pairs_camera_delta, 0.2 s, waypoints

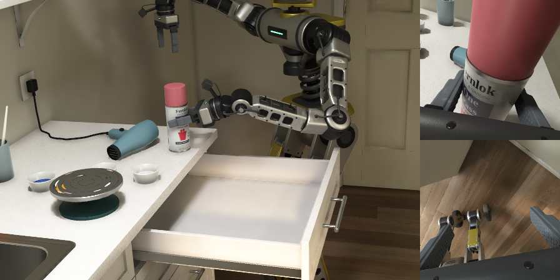R -154 -344 2401, 6 94 35, -46 -28 84, 110. L -105 -61 1948, -94 24 25, 16 -35 92, 66. Camera 1617, -6 -94 -35

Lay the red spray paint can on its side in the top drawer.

R: position x=+0 y=+0 z=+0 | L: position x=+1 y=-4 z=-2 rotation rx=+0.0 ry=+0.0 rz=-0.1 grip=-10
